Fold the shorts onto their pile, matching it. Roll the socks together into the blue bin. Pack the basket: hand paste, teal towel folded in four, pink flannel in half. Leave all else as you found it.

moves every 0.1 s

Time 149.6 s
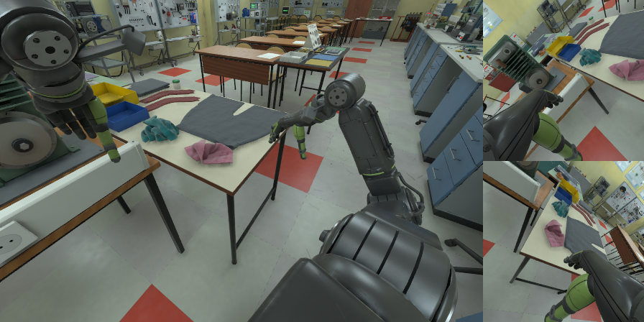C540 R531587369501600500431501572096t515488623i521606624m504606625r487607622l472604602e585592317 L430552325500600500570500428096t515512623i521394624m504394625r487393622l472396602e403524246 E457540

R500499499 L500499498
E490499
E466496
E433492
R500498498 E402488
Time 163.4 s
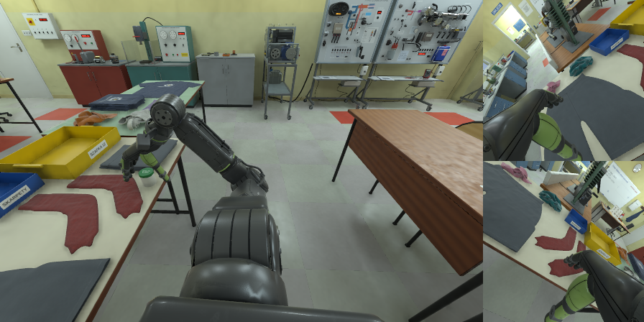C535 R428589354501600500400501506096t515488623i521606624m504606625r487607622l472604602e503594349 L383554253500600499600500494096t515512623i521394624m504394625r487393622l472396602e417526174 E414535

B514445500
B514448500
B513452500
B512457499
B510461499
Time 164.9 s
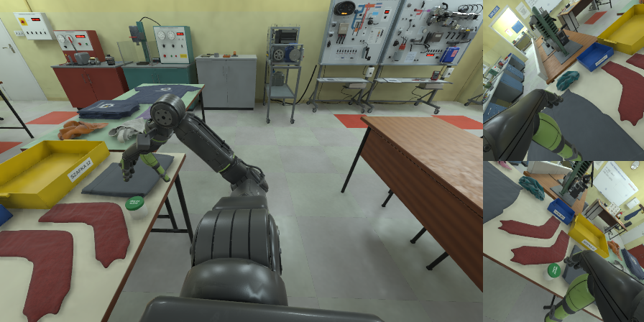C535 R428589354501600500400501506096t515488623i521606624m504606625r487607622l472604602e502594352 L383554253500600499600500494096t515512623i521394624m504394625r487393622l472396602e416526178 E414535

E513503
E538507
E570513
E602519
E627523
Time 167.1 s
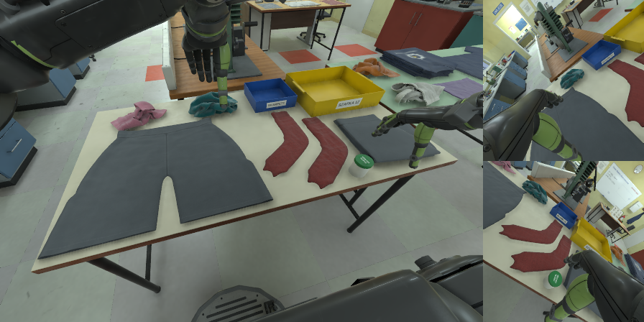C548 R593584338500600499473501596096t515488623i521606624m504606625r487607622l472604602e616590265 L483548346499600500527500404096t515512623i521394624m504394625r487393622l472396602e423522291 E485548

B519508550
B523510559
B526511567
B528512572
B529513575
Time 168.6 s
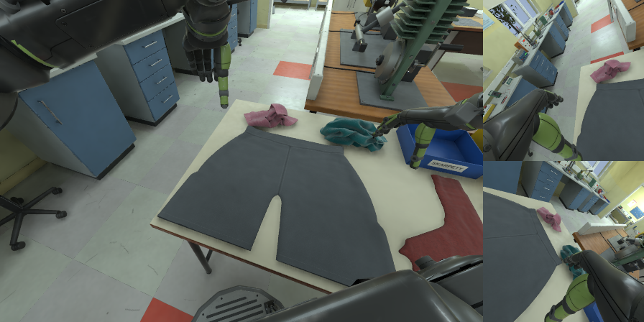C548 R594584337501600499473501596096t515488623i521606624m504606625r487607622l472604602e616590266 L484549346500600500527500404096t515512623i521394624m504394625r487393622l472396602e423521290 E485548

hold
hold
hold
hold
hold
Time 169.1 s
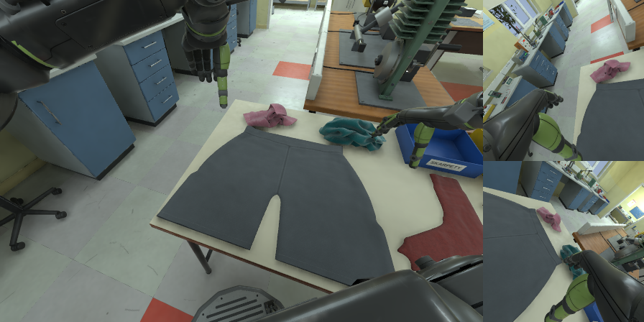C548 R593584337501600499473501596096t515488623i521606624m504606625r487607622l472604602e616590266 L483549346500600500527500404096t515512623i521394624m504394625r487393622l472396602e423521290 E485548

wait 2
E508504
E522512
E532518
E527515
hold
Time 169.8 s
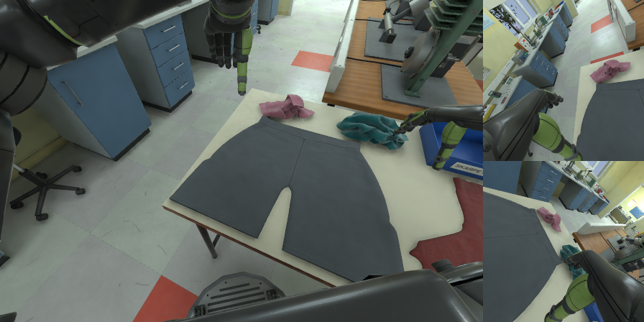C551 R604583328500600499483501599096t515488623i521606624m504606625r487607622l472604602e619588255 L495548348499600500517500402096t515512623i521394624m504394625r487393622l472396602e429520298 E491551

hold
hold
hold
hold
hold
R492499509500498500500t500504501i500496501m500495500r500495500l500497502 L494503494500505500500t500496501i500504501m500505500r500505500l500503502
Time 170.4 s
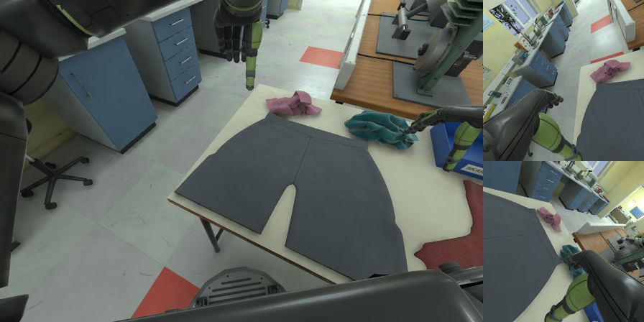C552 R606583326500600499485501599096t515488623i521606624m504606625r487607622l472604602e620588252 L498548348499600500514500401096t515512623i521394624m504394625r487393622l472396602e431520300 E492552

R484499520500496500500t500512501i500488501m500488500r500488500l500491505 L490508489500511500500t500489501i500512501m500512500r500512500l500509505
R479499525500495500500t500511501i500487501m500488500r500488500 L487511487500514499500i500513501m500512500r500512500
R479499525501494500500t500513500i500488500m500488500r500488500l501491504 L486511486500514499500t500487500i500512500m500512500r500512500l501509504
R479500526501494500500t500511500i500489500m500488500r500488500l501490503 L486511485500515500500t500488500i500511500m500512500r500512500l501510503
R479500526501494500500t500512500i500489500m500488500r500488500l501491502 L488511485500515500500t500487500i500511500m500512500r500512500l501509502
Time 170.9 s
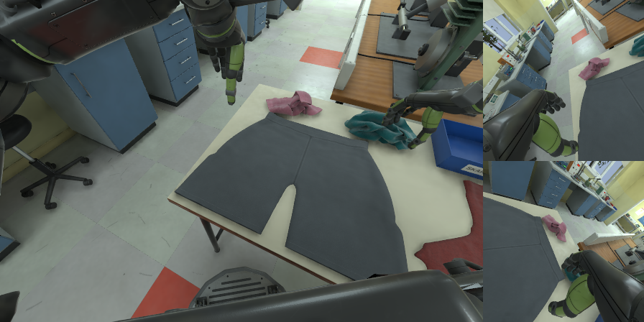C552 R595584340501600499475501597066t515506624i521587626m504588625r488588622l473590609e624578258 L491554341500600500488500401066t515494624i521413626m504412625r488412622l473410609e417526299 E492552

R478501526501494501500t500505500i500498500m500499500r500494500l500494501 L488513486500515500500t500494500i500502500m500502500r500506500
R477501526501494501500t500503500i500498500m500497500r500497500l500496500e509451509 L487513487500515500500t500497500i500502500m500503500r500503500l500504500
R481501521501495500500t500507500i500496500m500497500r500498500l500496500e506456508 L488511489500513500500t500490500i500506500m500503500r500503500l500504500
R488500514501497500500t501524497i500486499m500491499l500497500e499484512 L491508491500510500500t501474496i500515499m500509499
R489500513501497501500t500502500i500499500m500499500r500498500e494513517 L493506493500508500500t500496500i500502500m500502500r500502500
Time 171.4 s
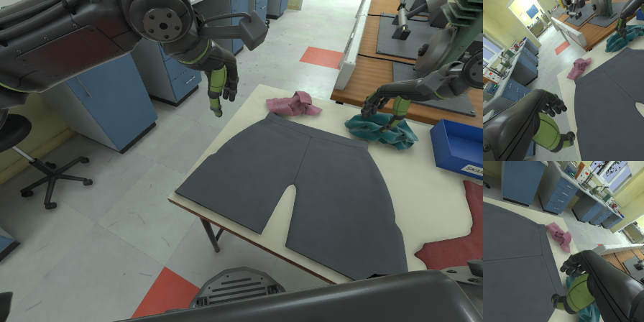C552 R586585351501600499466501594040t515523624i521576625m504580625r488582622l473583609e627560264 L486560336499600500465500406037t516475623i521425625m504421625r488419622l473417609e406534296 E492552

R489501512501497501500i500501500m500499500 L494506494500507500500t500506500m500501500
R487502514501496500500i500505500 L492508493500509500500
R482503520500495500500 L489513490500514499500
R476504525500494500500 L486516488500517499500
R474504526501493500500 L485518488500518500500
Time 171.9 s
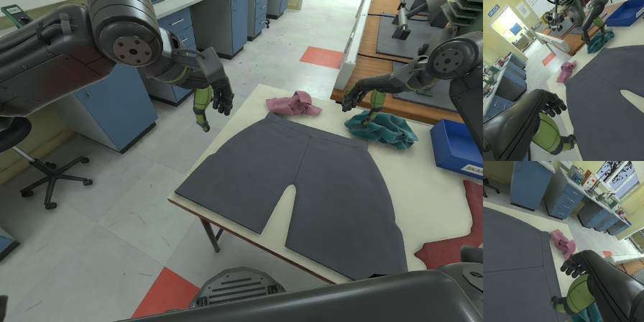C552 R577587362500600499457501590052t515513624i521580625m504580625r488581622l473583609e618572279 L481567331500600500444500417051t515486624i521420626m504420625r488419622l473418609e397541292 E492552

R475505525501492500500 L485519488500518500500
R475506524501492500500 L486519488500519500500
R475506523501493499500 L486519489500519500500
R475506522500493500500 L486520490500519500500
R476506521500493500500 L487520492500519500500
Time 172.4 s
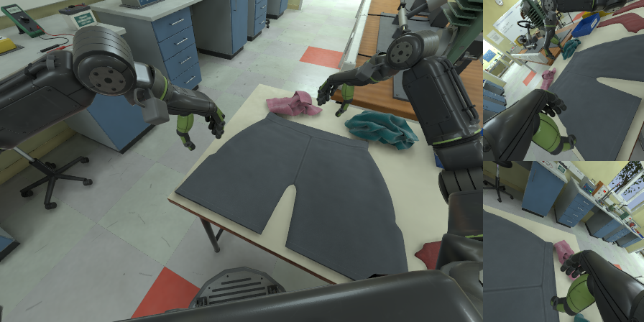C552 R564591375500600499445501583052t515513624i521580625m504580625r488581622l473583609e606577294 L474578326500600501418500442051t515486624i521420626m504420625r488419622l473418609e387552285 E492552

R475507520501493500500 L487521493500519500500e488514488
R475508519501493500500 L487521493500519500500
R476509519501492500500 L487522493500519500500
R477510519501492500500 L488522494500518500500
R477512518500493500500 L488522494500518500500
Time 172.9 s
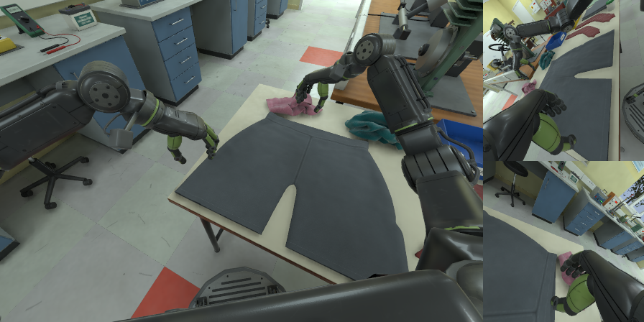C552 R551597386500600500434500575052t515513624i521580625m504580625r488581622l473583609e594578305 L468590323500600500403500474051t515486624i521420626m504420625r488419622l473418609e383560279 E492552

R478512516500493500500 L489522494500518500500
R478513515501493500500 L489522495500518501500
R479514515501493500500 L489522496500518501500
R480514514501494500500 L489522496500517500500
R481514513501494500500 L489522497500517500500
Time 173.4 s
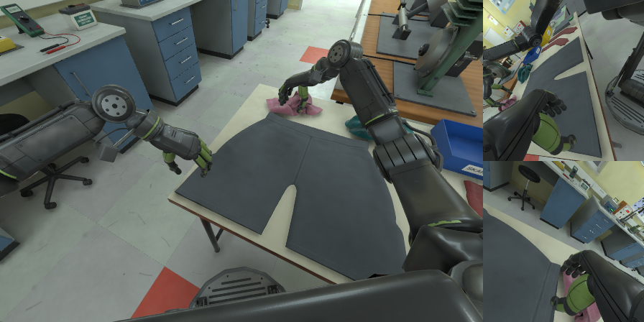C552 R539605394500600500425500566052t515513624i521580625m504580625r488581622l473583609e581578312 L462603320500600500400500507051t515486624i521420626m504420625r488419622l473418609e383567277 E492552

R481515512500494500500 L490521497501516500500
R482514511500494500500 L492520497501515500500
R483514509501494500500 L492520498500515500500
R484513509501494500500 L492519499500514501500
R485514508500495500500 L493518499500513501500
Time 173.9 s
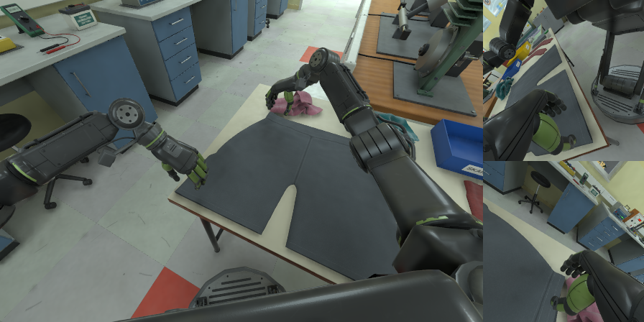C552 R530614400500600499417500556052t515513624i521580625m504580625r488581622l473583609e569575317 L457614320500600500406500535051t515486624i521420626m504420625r488419622l473418609e385572277 E492552

R487511506501496500500 L494515499500511500500
R493505502 L497508499500506500500
hold
hold
R501499499500500500500
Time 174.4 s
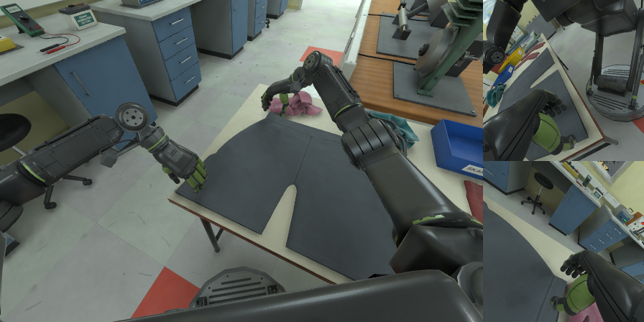C552 R528616402500600500416500554052t515513624i521580625m504580625r488581622l473583609e564574318 L456617320500600500409500542051t515486624i521420626m504420625r488419622l473418609e386574278 E492552

hold
hold
hold
R500498498
R500497497 L500498498
hold
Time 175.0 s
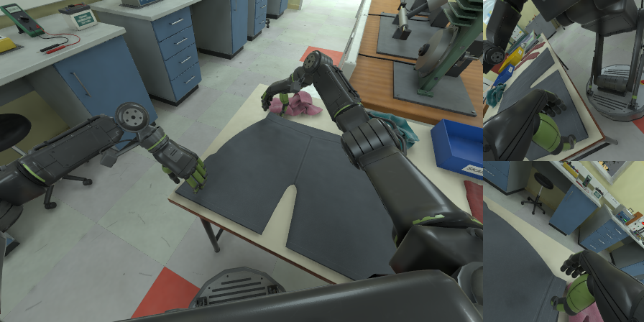C552 R527616402500600500416500554052t515513624i521580625m504580625r488581622l473583609e564574318 L456617320500600500409500542051t515486624i521420626m504420625r488419622l473418609e386574278 E492552

L500498499
R501499498
hold
hold
R501503498 L502504499
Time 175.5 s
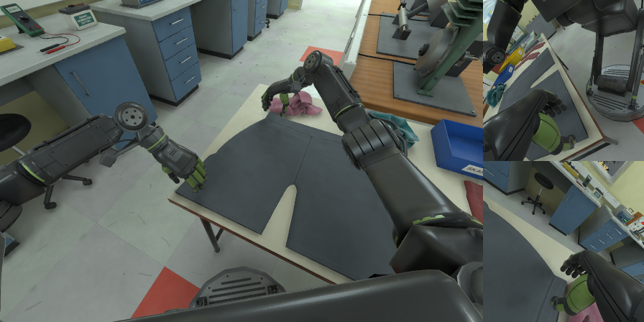C552 R528616401500600500416500554052t515513624i521580625m504580625r488581622l473583609e565574318 L456617320500600500409500542051t515486624i521420626m504420625r488419622l473418609e386574278 E492552

R503510497 L504510500500501500500e503502502
R505515496 L505513500
R506515496 L505513500
R504510497 L504510499
L502504499501500500500
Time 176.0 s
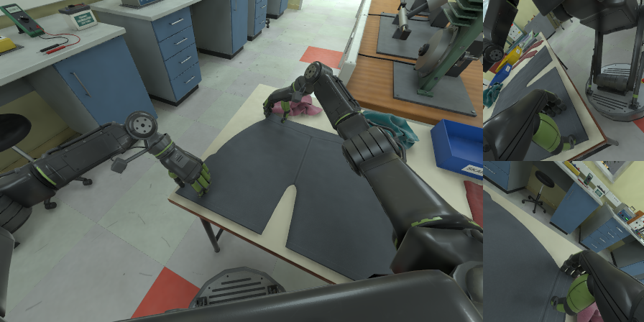C552 R530623400500600500416500554052t515513624i521580625m504580625r488581622l473583609e566578316 L458624320500600500409500542051t515486624i521420626m504420625r488419622l473418609e388576279 E492552

hold
hold
hold
hold
R500500499
R500501499 L500501499
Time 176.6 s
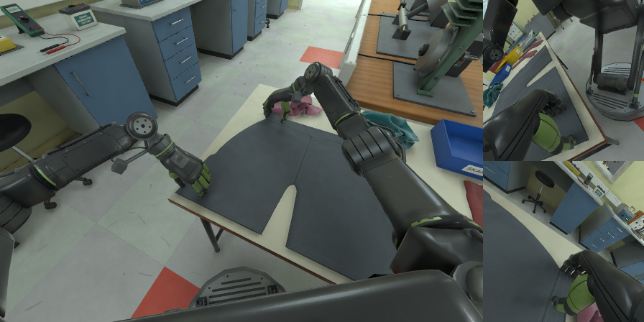C552 R530623400500600500416500554052t515513624i521580625m504580625r488581622l473583609e566578317 L459624320500600500409500542051t515486624i521420626m504420625r488419622l473418609e388576279 E492552

R500501498 L500502499
R500501498 L500503499
R501501499
R500502499 Lm500499500
R499502499
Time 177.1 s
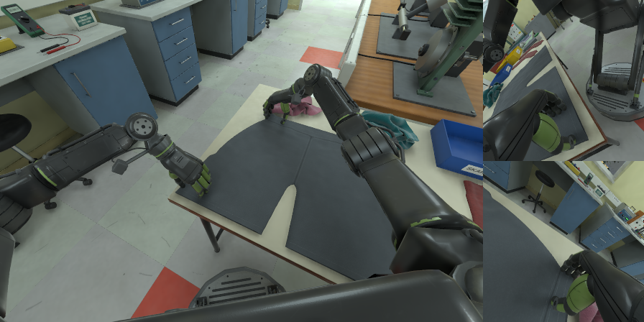C552 R530625400500600500416500554052t515513624i521580625m504580625r488581622l473583609e565578317 L459624320501600500409500542051t515486624i521420625m504420625r488419622l473418609e388577279 E492552

R500502499
hold
Lm500499501
hold
Lt500501501
hold
R500500499500500501500
R500502499501500502500 L499503499500500500500
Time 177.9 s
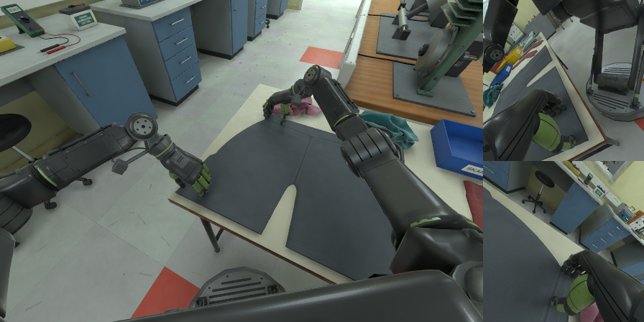C552 R530625401499600500416499554052t515513624i521580625m504580625r488581622l473583609e565578317 L459624320501600500409501542051t515486625i521420625m504420625r488419622l473418609e388577279 E492552

R500503498501500502500 L499503499499500499500
R501502498501500501500 L499502499499500499500t499501499m500498500
R500503499501500501500 Li500500499
R500503499
L500503500
hold
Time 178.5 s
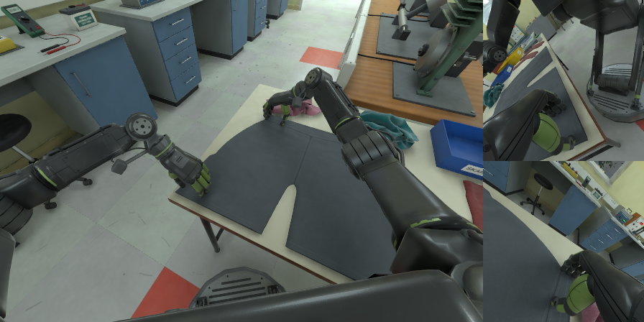C552 R530626401497600502416497554052t515513624i521580625m504580625r488581622l473583609e566580316 L458624321502600500409502542052t515486624i521420625m504420625r488419622l473418609e388577279 E492552

Li500500501
Lt500502501m499499501
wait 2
R500504499
Rt501501500
hold
Lm500498500
hold
R500503499499500500500 Lt499502500
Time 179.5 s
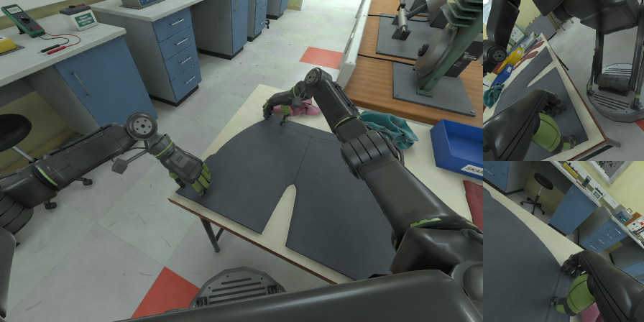C552 R530626401498600502416497554052t515513624i521580625m504580625r488581622l473583609e566580317 L458624321502600500409502542052t515486625i521420626m504419625r488419622l473418609e388577279 E492552

R500503499499500499500
R500503499499500499500
R500503499499500499500t501501501
R500503499499500499500
Rt501503500i500498500m500498500r500498500l500497500 L500502499t499500500i500503500m500502500r500502500l500503500
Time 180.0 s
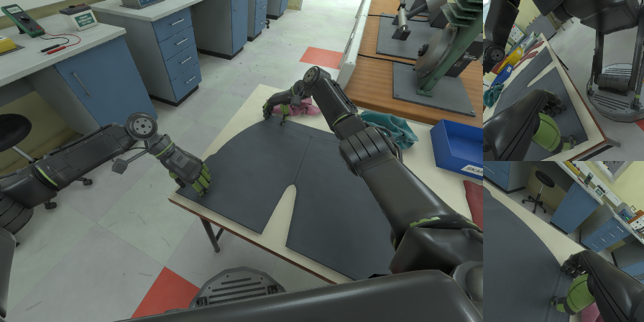C552 R530626401500600500416500554051t515513625i521580625m504580625r488581622l473583609e564578317 L459624321502600500409502542052t515486625i521420626m504419625r488419622l473418609e388577279 E492552

R500503498t500509499i500496500r500494500l500494500 Lt500492499i500505499r500506500l500506500
Rt501521496i500490499m500495499 L499503499t501479497i500511499m500506499
Rt502532492i500484497m500491498r500495500l500496500 Lt502468492i500516497m500509498r500505500
Rt502527493i500486497m500491498r500495500l500496500 Lt502474493i500514497m500509498r500505500l500504500
R500502499t501515496i500489498m500492499r500493500l500494500 Lt501487496i500511498m500508499r500507500l500507500
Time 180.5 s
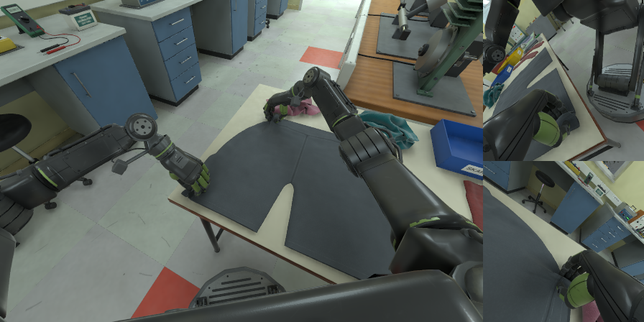C552 R530627401500600500416500554011t517542618i521565623m504570623r488573622l473575609e564579317 L458625321502600499409502542010t517457618i521435623m504430623r488427622l473425609e388577279 E492552

Rt500500501i500496500r500493500l500493500 Lt500502502i500504500r500508500l500508500
R500502498t499493503i500499501m500497501r500494500l500493500 L500502499t499508504i500501501m500502501r500507500l500507500
Rt498491504i500501501m500499502r500495500l500494500 Lt499510504i500499501r500505500l500505500
Rt498491503r500496500 Lt499508503m500501501r500504500l500504500
R501503499i500502501r500497500 Lt500506502i500498501
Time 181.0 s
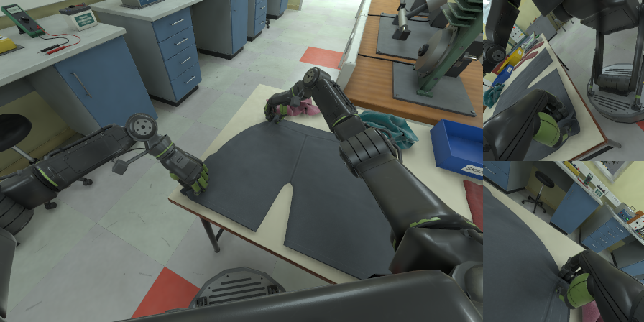C552 R529627401499600500416499554016t516534622i521564624m504567624r488564622l472566609e564579317 L459625321502600499409502542015t516465622i521437624m504433624r488436622l473434609e388578279 E492552

R501504499t499495502i500502501r500499500l500500501 L499503499t500506502i500497501m500500501r500501500l499500500
Rt499492502i500504501m500503501r500504500l500504500 Lt500509502i500495502m500498501r500495500l500495500
Rt499489502i500506501m500504501r500508500l500508500 Lt500512502i500492502m500496501r500492500l500492500
R501504498i500507501m500505501r500508500 Lt500512502m500495501r500492500l500492500
Rt500489502i500506501m500505501 Lt500511502i500492501l500495500
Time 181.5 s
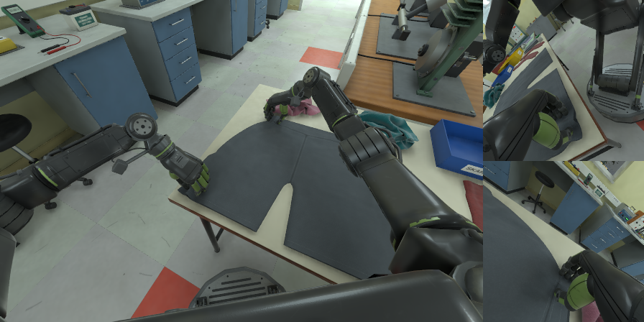C552 R529626401499600500416499554028t515527623i521570625m504570625r488571622l472573609e564578317 L459624321502600500409502542027t515473623i521432625m504429625r488429622l472427609e388577279 E492552

Rt500490501l500502500 L499503500t500510502i500493501m501497501
Rt500491501i500503500 Lt500510501i500494500
R501504498t500495501i500499500m500500501r500497500l500498500 Lt500505501i500499500m501501500r500502500l500503500
Rt500505500i500496499m500499500r500494500l500494500 L499503499t500496499i500503499r500506500l500506500
Rt501518496i500490498m500496499 Lt501485497i500509499m500504499
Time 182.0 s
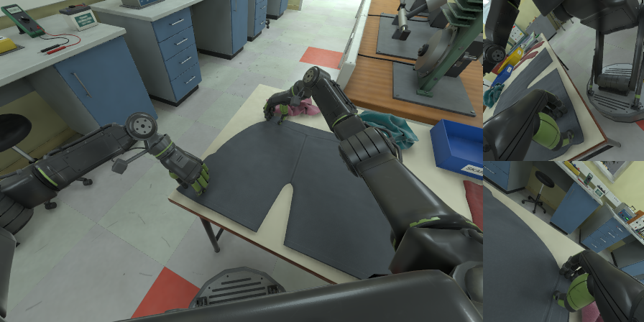C552 R529626401499600500416500554031t515525624i521570625m504571625r488568622l472570609e564578317 L458624321502600500409502542032t515476624i521429625m505429625r488432622l472430609e388577279 E492552

Rt503529491i499485496m500493498 Lt502474492i500514497m500507498
Rt503529489i499485496m500492498 Lt504469489i500516496m500508498
R501502499t503524489i499486496m500492498r500498500l500498500 Lt504472488i500516495m500509498r500501500l500502500
Rt501513495i500489497r500497500l500497500 Lt502484493r500503500l500503500
R501502498t501507498i500490498m500496500r500496500l500496500 L500502499t501491497i499510497r500504500l500504500
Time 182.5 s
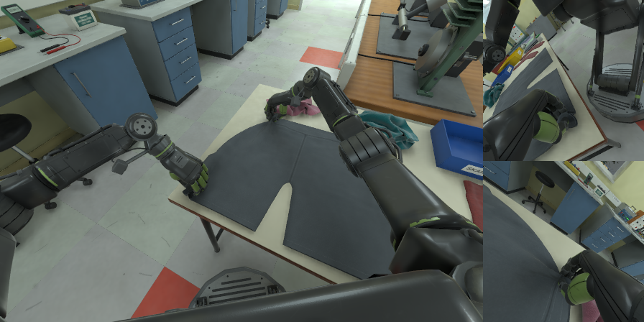C552 R530627401499600500416499554000t517547618i521562624m504563623r488564622l472566609e564579317 L459625321502600499409502542000t517452618i521438624m504437623r488436622l472434609e388577279 E492552

Rt500502500i500493498m500498500r500496500l500496500 L500503499t500497500i499508499m500503500r500505500l500505500
Rt499498502i500495499m500498501r500497500l500496500 Lt500502502i499505500m500501501
R501504499t499495503i500497500m500499501r500497500 Lt500505503i500504500r500503500l500503500
Rt499495503 L499503499t500504502i500503500r500503500l500503500
Ri500496500m500499500r500498500l500498500 Lt500503502i500502500
Rt500507498i500492498m500496499r500498500 Lt501496499i500505499m500502500
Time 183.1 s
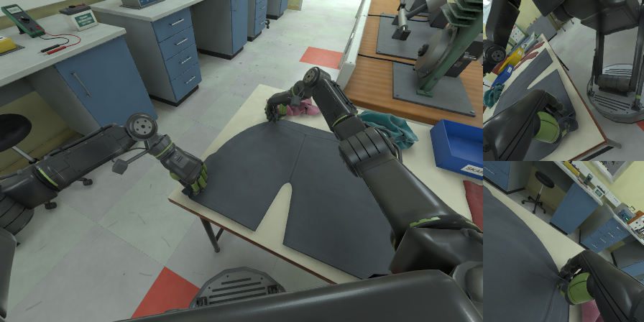C552 R529626401499600500416499554004t516542621i521561625m504562624r488559622l472561609e564578317 L459624321503600499409503542004t516458622i521440625m504438624r488441622l472440609e388577279 E492552

R501503498t502516493i500488496m500494498 Lt501489496i500508497m500504499r500501500
Rt503527486i499482493m500491497r500498500l501499500 Lt503478489i500515495m500507498r500502500l501501500
R501504498t504528484i499480492m500491497l501498500 L499503499t504472484i499519492m500509496
Rm500491497r500498500 L499502499t505472483i499520492m500509496l500501500
Rt504528483i499479491m501490496l500498500 Lt505472483l500501500
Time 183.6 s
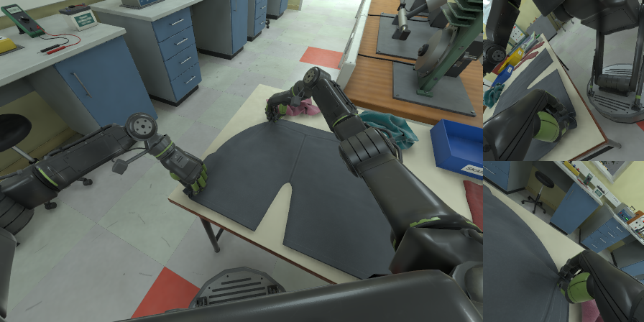C552 R529626401499600500416499554000t517546621i523560625m504560624r488557622l473559609e564579317 L459624321502600499409503542000t515454621i521441625m504441624r488443622l473441609e388577279 E492552

Ri497478491m501490496r500498500l500498500 Lr500501500l500501500
R500503498m501490496r500498500 L499503499i498521491m501509497r500502500l500502500
Rt502528483 Lt504473484i497521491
R501504499500500499500i502477490l500499500 Lt503472484
Rm501490496 Li492519492m500509497r500502500l500501500
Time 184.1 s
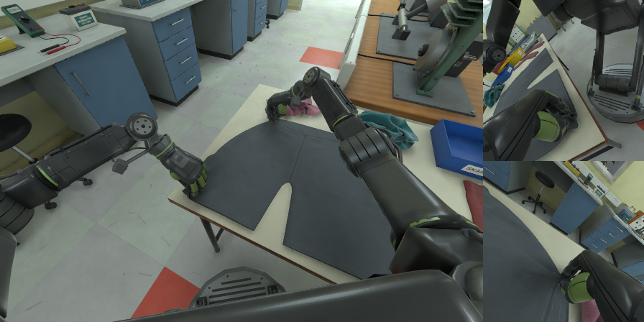C552 R529626401499600500416499554000t516546620i516560625m504558624r488555622l473557609e564579317 L459624321502600499409503542000t517452620i525441625m504443624r488445622l472443609e388577279 E492552

Li495521491m500509496
R501503499 Lt504473483i496522491l500501500
R501500498500500500500 L500498498t504472483m501510496r500502499l500501500
R501495498500500501500t504528483r500499500 L501489497501500502500l500501500
R502490498501500502500 L502481497501500502500l500502500
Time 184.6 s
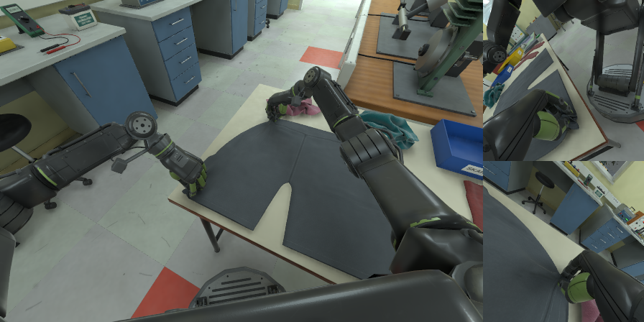C552 R529626400498600500416499554000t516547620i516560625m504558624r488554622l473556609e565579316 L459622320501600500409501542000t518452621i531444625m504443625r487446622l472445609e388576279 E492552

R502487498501501502500 L504478497501500502500t503471482m500511495r500502500
R502486497501501502500i503476490 L506476496501500503500
R501485498502500503500 L507476495501500503500
R502486498502500503500 L507476496501500502500
R502486498501500503500l500499500 L508476495501500502500
